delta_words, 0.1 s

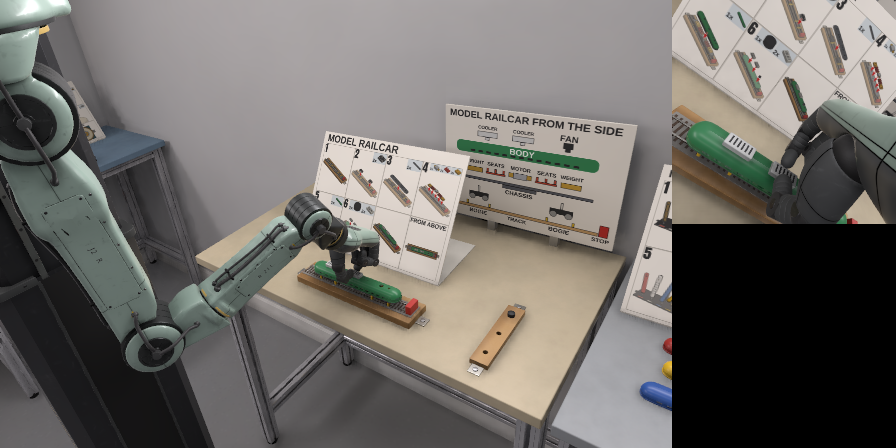R -31 664 898, 2 100 3, 65 -4 76, 3, tips 23 39 128, 25 69 131, 8 54 75, -14 51 67. Base. Camera 723, -6 51 86, 99 12 0

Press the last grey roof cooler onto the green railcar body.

R left 1 up 2 tipaway 0 close 3t501504498i501494497m500500500r500500500 B500500500
